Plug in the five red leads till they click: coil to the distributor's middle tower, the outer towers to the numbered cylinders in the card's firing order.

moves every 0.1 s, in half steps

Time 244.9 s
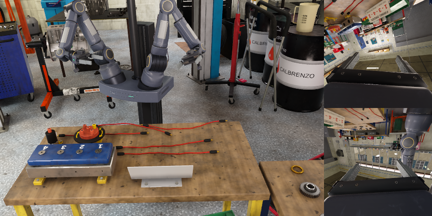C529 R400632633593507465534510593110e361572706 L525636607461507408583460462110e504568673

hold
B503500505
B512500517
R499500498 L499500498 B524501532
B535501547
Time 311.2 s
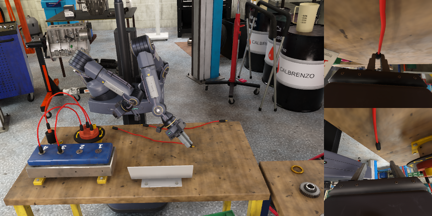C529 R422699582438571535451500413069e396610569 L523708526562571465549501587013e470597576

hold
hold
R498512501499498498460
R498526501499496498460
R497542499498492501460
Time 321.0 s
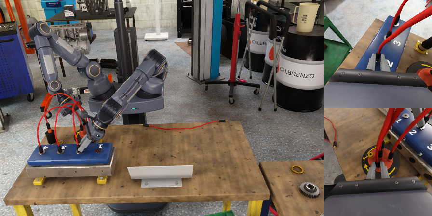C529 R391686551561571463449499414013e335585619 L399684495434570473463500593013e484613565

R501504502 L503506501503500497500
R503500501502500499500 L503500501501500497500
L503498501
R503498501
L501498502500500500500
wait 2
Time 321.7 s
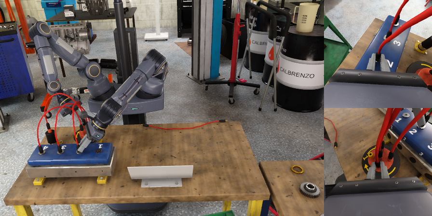C529 R391686551561571464449500414013e335585619 L399684495434570474463500593013e484612565

R503498501498500501511 L503498501500500500511
hold
hold
hold
L502500504
hold
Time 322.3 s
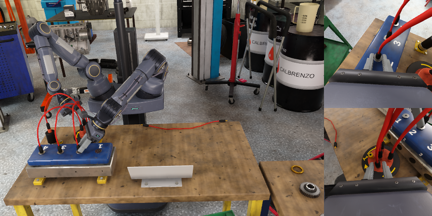C529 R391686551561571464449500414024e335585620 L399684495434570474463500593024e484612565

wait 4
R502502504
hold
hold
hold
R495492504 L506494504
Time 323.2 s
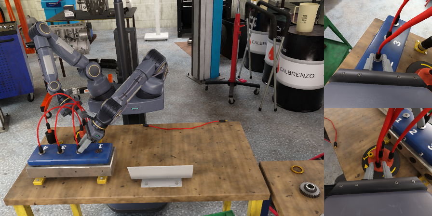C529 R391686551561571464449500414024e335585619 L399684495434571474463499593024e484612565

R489482509 L511488506
R478468516 L521478509
R474454522 L528474514
R478436520 L533476517
R488420518 L534482518
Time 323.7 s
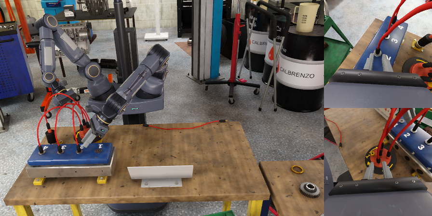C529 R385674555561571464449499414024e342578630 L405679497434570474463500593024e490607568

R501406513 L536492518
R513398510 L539498521
R524412510 L545502525
R531430511 L556502531
R536460513 L571504540
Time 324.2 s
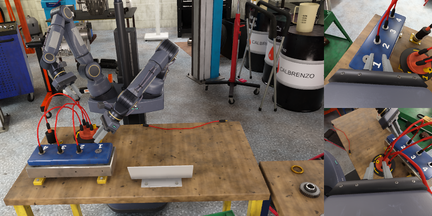C529 R389651558561571464449499414024e358569645 L418679504434570474463500593024e500603572

R544482517 L586506546499500498500
R546502518503500501500 L592506550501500497500e563474543
R546512518503500503500 L596508553502500495500e559474547
R547522519505500511500 L599512556504502488500
R548528521508498518500 L601516555504504479500
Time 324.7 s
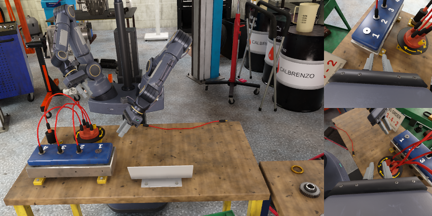C529 R402654562556575466449499414024e361569649 L443682517439575475464501593024e517596584

R548532521513498525500 L604516557506506472500
R547536519514496529500 L602516557507506469500
R547534519514496529500 L601514555508506466500
R544532518514498529500 L601514555510506466500
R544534518515498531500 L604514557509506464500
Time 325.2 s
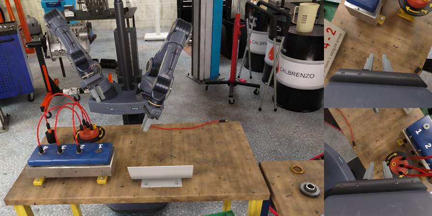C529 R415663567536591479453498412024e351572636 L471686532462591483469505595024e518585597

R546534518513498531500 L603514555507508465500
R546536518513498531500 L605514554507508465500
R549536519513498531500 L606514558507506465500
R549536519513498531500 L606514558508506466500
R547534519513498531500 L606512558510506466500
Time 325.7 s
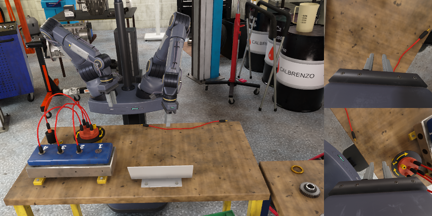C529 R428673571508599492456496410024e357579605 L499690547491599491477507597024e517579608

R547534519515498531500 L605512556509506464500
R547534519515496531500 L601512555507506465500
R548536521515496531500 L601512555508506466500
R548534521513496531500 L603512555508506466500
R549534519513496531500 L604514557507506465500
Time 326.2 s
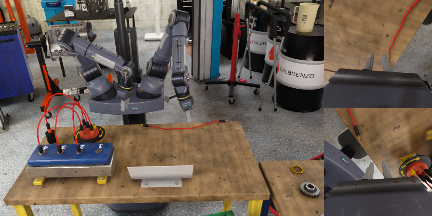C529 R441683576478597505460496408024e383588584 L527694561522598497485506599024e517576613

R546534518514498529500 L601512555505506465500
R547536519514498529500 L601512555507506465500
R547534519514496529500 L601510555507504465500
R547534519514496529500e603570481 L601512555507504465500
R547534519514496529500 L598512554508506466500
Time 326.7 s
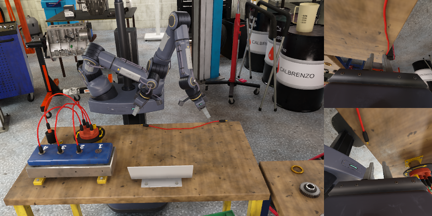C529 R455693581452586517463498407024e411604576 L555697576551586501491504600024e517577611

R546534518514496529500 L596512553508506466500
R544536518512496530500 L594514554506506467500
R535536516510498524500 L576516542504504474500
R524534512507498517500 L554520532503504481500
R513526505504498509500 L531518517502502488500
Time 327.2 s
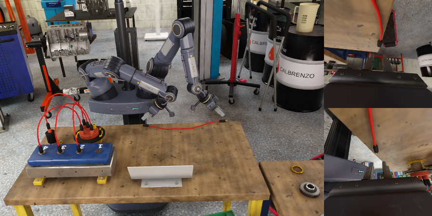C529 R465702584434571524466500406024e433622579 L576702587569572502496500600024e521584602

R506518504 L513514510501500493500
R501508502 L503506503
hold
hold
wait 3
R496498502 L496498502
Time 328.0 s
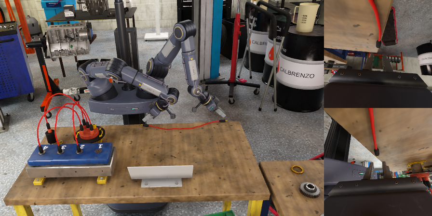C529 R465704584433571524466500406024e436625579 L577704587571571503496500600024e522586599

R494498502 L494498502
R496498502
hold
hold
R497514503 L500510500
R495528504 L500522500500502500500
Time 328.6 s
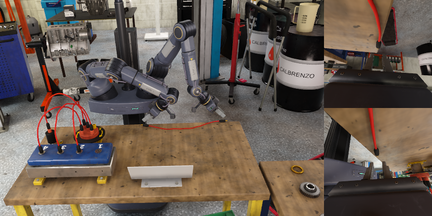C529 R465705584433571524466500406024e436625579 L576705587571571503496500600024e523587598

R495540504 L500536500
R497544503502498499500 L499540503
R499534503 L499530503
R499520503 L496516502
L496506502
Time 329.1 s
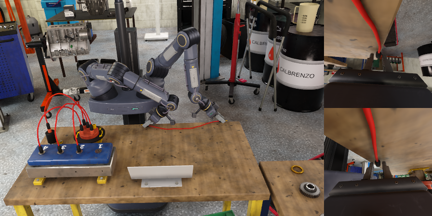C529 R464714585433571524467501406024e437631579 L577713587571571502497500600024e526594592

hold
hold
L499498503
R498498501500500500476 L499498503499500498476
hold
L499498503500500500500
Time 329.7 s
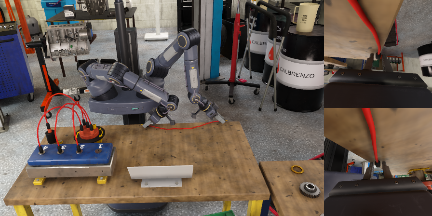C529 R464714585433571524467501406024e437631579 L577714587571570502497500600024e527595592

hold
hold
hold
hold
hold
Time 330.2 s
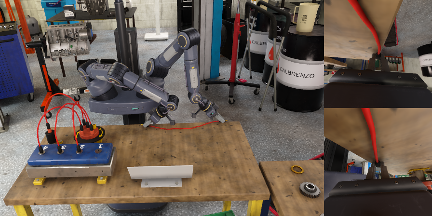C529 R464714585433570524467501406013e437631579 L577714587571571502497500600013e527595592

hold
hold
R499492503 L494488500
R499482503497502499500 L488478496499500503500
R494470500492506497500 L473468487499500507500
R487464495487510495500e472464490 L453464476498500512500
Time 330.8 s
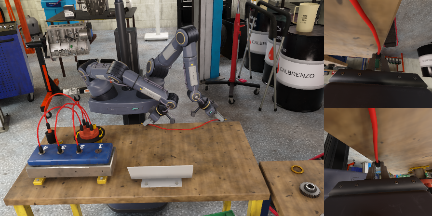C529 R464711585434572523466499406013e436628579 L574710586569572502497500600013e524590595

R476466488481516491500 L430464462499500518500
R465470484476520488500 L413470452499500524500
R461474484473522487500 L407474448498498527500
R460474482471522488500 L403476443497498529500
R460476482471522488500 L401476444497498529500
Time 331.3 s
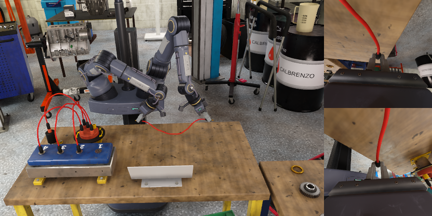C529 R456703580446582516448483416013e422612577 L552702573552585501496501600013e515580603

R461476484473522487500 L403476445499500529500
R460474482473524487500 L401474444499500529500
R459474480471524488500 L401476444497498529500
R460476482471522488500 L403476445497498529500
R460476482471522488500 L403474445497498529500
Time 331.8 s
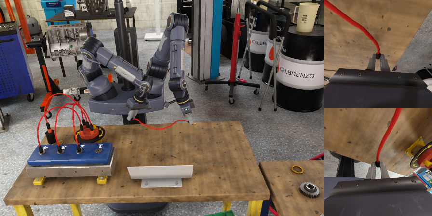C529 R445697575458591504430470435013e408596581 L526696557528596500495502600013e514578606

R460476482471522488500 L402474446499498529500
R460476482473522487500 L402476446499498529500
R459476480471522488500 L401476444497498529500
R462476481471522488500 L403476445496500528500
R462474481471522488500e457466533 L401474444497500529500
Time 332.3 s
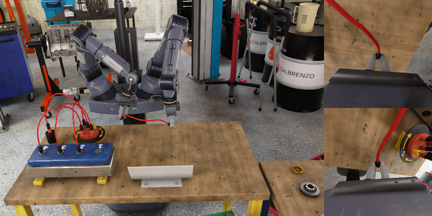C529 R435691569468594487415465461013e396584590 L499689542502600499493502600013e514581601

R460476482473522487500 L403474445496498528500
R460476482473522487500 L403476445496498528500
R462476481471522488500 L403476445497498529500
R462476481471522488500 L403474445499498529500
R461476479471522488500 L403474445496498528500
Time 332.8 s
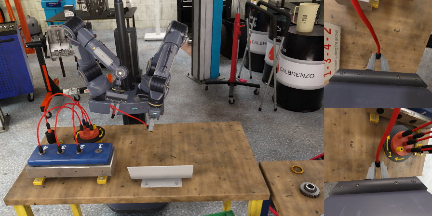C529 R424685564474591469406469489013e387576600 L474683526476597497491501600013e512587592

R459474480471522488500 L401474444496500528500
R459474480471522488500 L403474445497500529500
R461476479471524488500 L403474445497498529500
R462476481471524488500 L403474443497498529500
R462474481471522488500 L403474445496498528500
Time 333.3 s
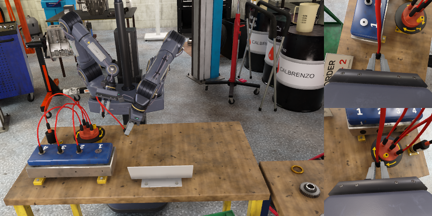C529 R414678558475583451403481516013e380572610 L447676511452587495490501600013e508596579

R461474479471522488500 L401474444496498528500
R461476479473522487500 L403476445496498528500
R464480482474522489500 L411480448498498527500
R470494486479518491500 L429492460498498522500
R478506490484512494500 L449506471498498516500
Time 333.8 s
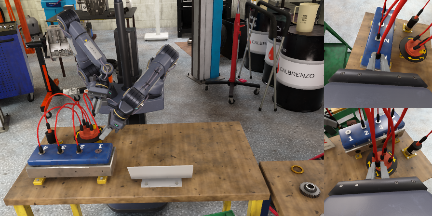C529 R404673552472573437407498538013e377570614 L423671497433573493489500599013e500609568

R488514496490506498500 L474512485
R496514502 L492514497499500503500
L499508503
R501502502
hold
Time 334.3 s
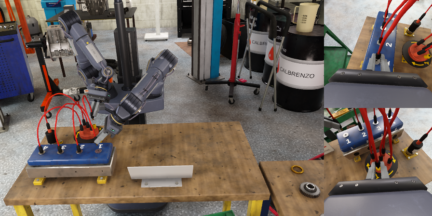C529 R403676552472570435408500540013e379571611 L419674495430571492489500599013e498613566

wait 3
L501500502
R501498502
hold
L502498504
hold
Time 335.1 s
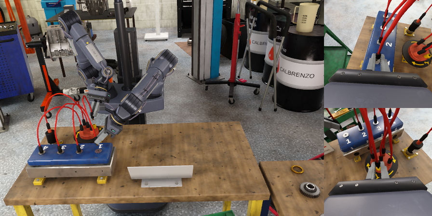C529 R403676551472570435408500540013e379571611 L420674495430571492489500599013e498613566

hold
R502508499499500498500 L500508500
R502518499 L502518499
R500522500499500498500 L502522499
R501520502 L501518502
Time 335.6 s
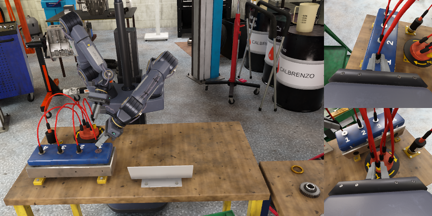C529 R403680551472570435408501540013e381572608 L420678494430571492489500599013e499615565

R501516502 L501516502
R501514502 L501514502
R500512500 L501512502
R499512503 L499512503
R499514503502500499500 L499514503
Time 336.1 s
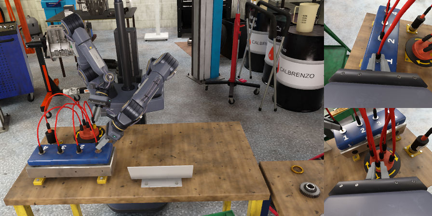C529 R403683551472570434408502540013e384574605 L420681494429570492489500599013e499617564

R501518502 L501518502501500497500
R501520502
hold
hold
L502510504
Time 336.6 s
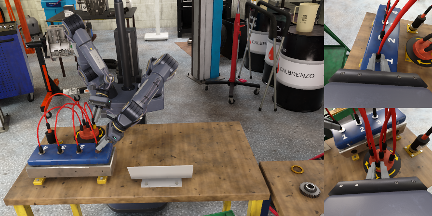C529 R403684551472570434409501541013e385575603 L420682494429570492489500599013e499618563

hold
R502510504 L502510504
R502512504505500496500 L502514504
R502516504507500495500 L502518504500500496500
R502520504 L503524503501500493500
R502524506507498497500 L503528503
R502526506509498496500 L503532503
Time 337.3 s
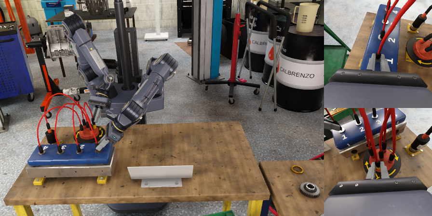C529 R403685551472570434409502541013e386575603 L420683494430571491488501599013e499618563

R502528506 L503534503503502492500
R502530506 L503538503
R502532506511498495500 L503542503502500490500
R502534506 L503546503
R502536506 L503548503
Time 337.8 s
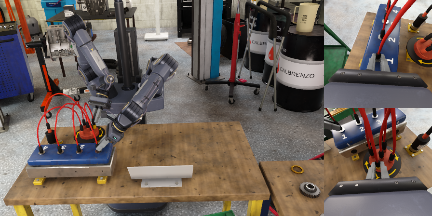C529 R403685551472569433409502541013e386575602 L420684494430570491488501599013e499618563

hold
hold
hold
R502520504509500496500 L503528503504502494500
R502512504507500497500 L502514504503502497500
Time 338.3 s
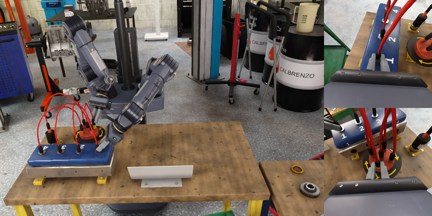C529 R403686551472569434409502541013e387576602 L420684494429570492489500599013e499619563

R502504504506498498500 L502506504503500497500
R501500502504498498500 L501500502501500497500
R501498502 L501498502
hold
L502498504500500500500
hold
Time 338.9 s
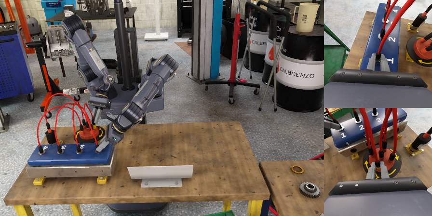C529 R403686551472571435408501540013e385575603 L420684494429570492489500599013e499618563

R502498504498500501511 L502498504500500500511
hold
hold
hold
hold
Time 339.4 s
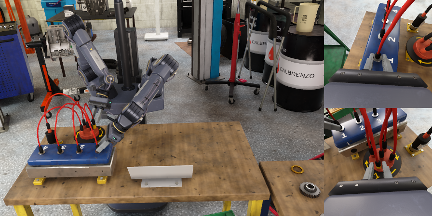C529 R403686551472570435408501540024e386575603 L420684494429570492489500599024e499618563

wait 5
R499502503
hold
hold
hold
R503494507 L505492502
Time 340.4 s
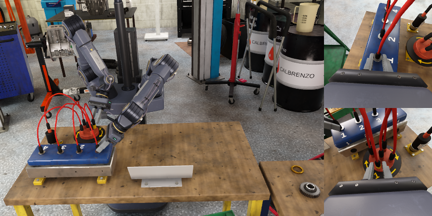C529 R403686551472570435408501540024e386575602 L420684494429570492489500599024e499618563

R506484515 L514484503
R511470526 L526470506
R515458537 L538456508
R519442546 L549440508
R521434550 L551432507
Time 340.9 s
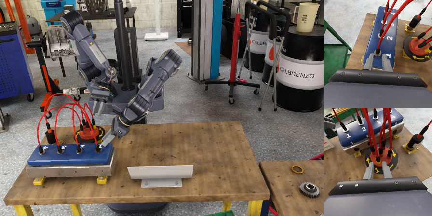C529 R406679557472570435408501540024e382571612 L427677495429570492489500599024e504612567

R518432549 L547432509
R514438544 L541438509
R511454532 L529454507
R507468521501500502500 L519468505499500498500
R502486510 L508486503
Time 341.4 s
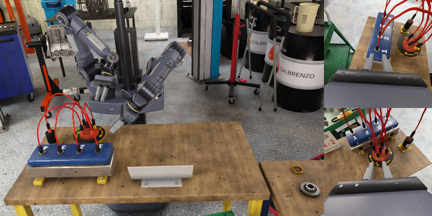C529 R410663568472570435408501540024e373568625 L438661497430571492489500599024e509605573

hold
hold
hold
hold
hold
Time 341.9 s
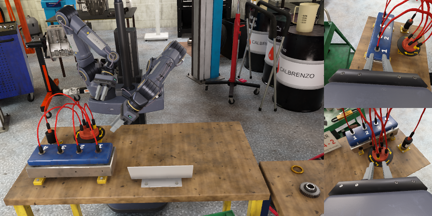C529 R410662569472570435408500540024e373568626 L438660497430571492489500599024e509605573

hold
hold
hold
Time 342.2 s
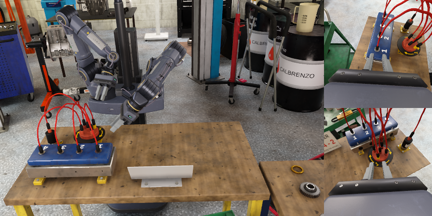C529 R410662569472570435408500540024e373568626 L438660497430571492489500599024e509605573

R501498502
done
